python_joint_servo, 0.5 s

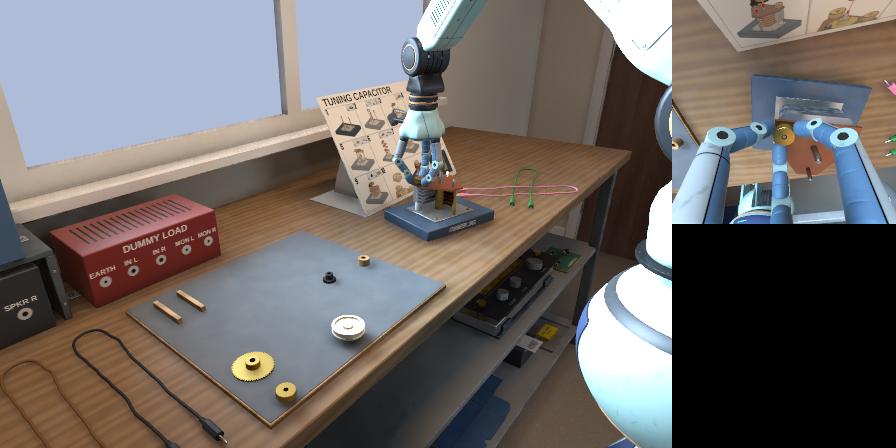R joints 20 36 93 3 45 106, 496 -187 908, 0 0 -100, -62 -78 0, 24, tips 0 -20 146, 17 11 146, -19 5 146. Torso joints 286. Base. Camera -57 641 1234, 64 -65 -40, -72 -69 -3
arm.servo_j([0.350, 0.634, 1.615, 0.058, 0.779, 1.856])
arm.gripper.move(0.024)
arm.move_thumb(0.000, -0.020, 0.146)
arm.move_index(0.017, 0.011, 0.146)
arm.move_middle(-0.019, 0.005, 0.146)
torso.move(0.286)
base.move(0.000, 0.000, 0.000)

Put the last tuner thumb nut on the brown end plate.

arm.servo_j([0.351, 0.619, 1.614, 0.057, 0.795, 1.834])
arm.gripper.move(0.027)
arm.move_thumb(0.000, -0.020, 0.145)
arm.move_index(0.018, 0.012, 0.145)
arm.move_middle(-0.020, 0.006, 0.146)
